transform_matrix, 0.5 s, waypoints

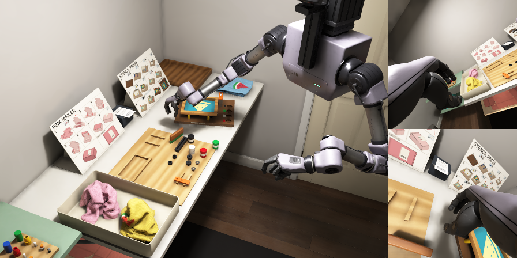R 283 -718 134, -1 0 -100, 17 -99 0, 34, tips 15 23 124, 23 72 125, 5 72 125, -11 40 66, -27 37 59. L 434 181 411, 35 -41 -84, -54 65 -54, 40, tips 15 -19 124, 23 -74 126, 5 -74 125, -11 -40 66, -27 -38 59. Base. Camera 1360 927 1450, -49 -65 -59, -80 59 1
right matrix: 0.986 0.168 -0.013 0.283 0.168 -0.986 -0.001 -0.718 -0.013 -0.001 -1.000 0.134; gripper: 0.034; thumb: 0.015 0.023 0.124; index: 0.023 0.072 0.125; middle: 0.005 0.072 0.125; ring: -0.011 0.040 0.066; little: -0.027 0.037 0.059
left matrix: -0.766 -0.542 0.346 0.434 -0.643 0.647 -0.409 0.181 -0.002 -0.536 -0.844 0.411; gripper: 0.040; thumb: 0.015 -0.019 0.124; index: 0.023 -0.074 0.126; middle: 0.005 -0.074 0.125; ring: -0.011 -0.040 0.066; little: -0.027 -0.038 0.059
base: 0.000 0.000 0.000

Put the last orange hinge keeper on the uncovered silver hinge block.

right matrix: 0.709 0.705 -0.003 0.402 0.705 -0.709 -0.002 -0.577 -0.004 -0.001 -1.000 0.134; gripper: 0.036; thumb: 0.015 0.022 0.124; index: 0.023 0.073 0.125
left matrix: -0.767 -0.542 0.345 0.434 -0.642 0.647 -0.411 0.181 -0.001 -0.536 -0.844 0.411; thumb: 0.015 -0.020 0.124; ring: -0.012 -0.040 0.066
